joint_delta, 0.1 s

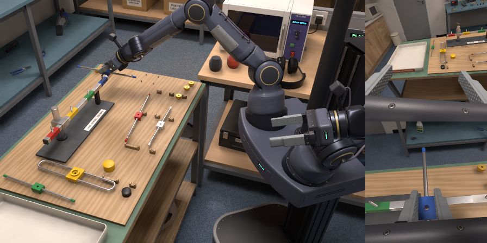R joints 13 41 -30 79 123 0 60, 619 -587 175, 64 -47 -61, -59 -81 1, 25. L joints 2 -49 -18 133 32 46 91, 295 255 421, 84 -44 -31, -52 -81 -27, 110. Torso joints 552. Base. Camera 709 816 972, -24 -75 -62, -95 30 1

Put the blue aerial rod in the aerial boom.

R585502622451475449464475 B500500500
